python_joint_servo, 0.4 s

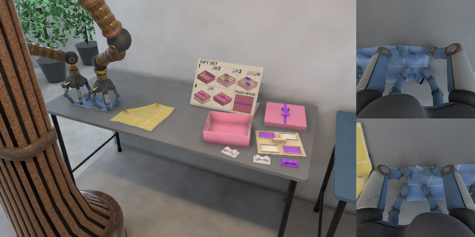R joints 14 35 -95 62 39 -65 16, 521 51 19, 0 0 -100, 67 74 0, 55, tips 0 -38 179, 40 1 178, 0 36 179, -41 0 178. L joints 69 35 -116 79 34 -66 -6, 510 258 18, 0 0 -100, -74 68 0, 64, tips 0 47 178, 38 -1 178, -1 -36 178, -42 0 178. Torso joints 680. Base. Camera -677 -1068 858, 76 39 -52, 45 -89 -3
right.servo_j([0.238, 0.605, -1.657, 1.087, 0.673, -1.130, 0.271])
right.gripper.move(0.055)
right.move_thumb(0.000, -0.038, 0.179)
right.move_index(0.040, 0.001, 0.178)
right.move_middle(0.000, 0.036, 0.179)
right.move_ring(-0.041, 0.000, 0.178)
left.servo_j([1.205, 0.610, -2.023, 1.375, 0.599, -1.156, -0.110])
left.gripper.move(0.064)
left.move_thumb(0.000, 0.047, 0.178)
left.move_index(0.038, -0.001, 0.178)
left.move_middle(-0.001, -0.036, 0.178)
left.move_ring(-0.042, 0.000, 0.178)
torso.move(0.680)
base.move(0.000, 0.000, 0.000)

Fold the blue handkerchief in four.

right.servo_j([0.262, 0.599, -1.669, 1.104, 0.663, -1.137, 0.272])
right.move_thumb(0.000, -0.037, 0.179)
right.move_index(0.043, 0.000, 0.180)
right.move_middle(0.000, 0.037, 0.179)
right.move_ring(-0.041, 0.000, 0.179)
left.servo_j([1.220, 0.613, -2.037, 1.381, 0.599, -1.154, -0.112])
left.gripper.move(0.000)
left.move_thumb(0.000, 0.015, 0.168)
left.move_index(0.002, 0.000, 0.161)
left.move_middle(0.000, -0.003, 0.162)
left.move_ring(-0.006, 0.000, 0.162)
